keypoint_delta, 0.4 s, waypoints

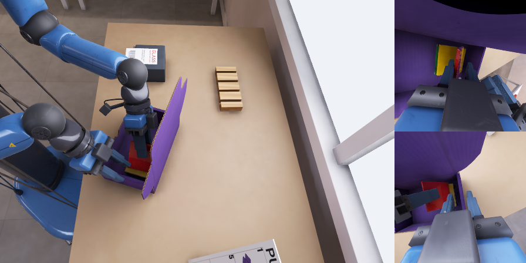R -146 642 221, 55 82 -16, -27 0 -96, 32. L -96 680 299, 11 82 -56, -22 -53 -82, 30. Base. Camera 769, 7 88 47, 100 -8 0

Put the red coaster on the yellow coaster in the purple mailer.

R500500501501500499501500499 L503507512490477464511524536 B500500500
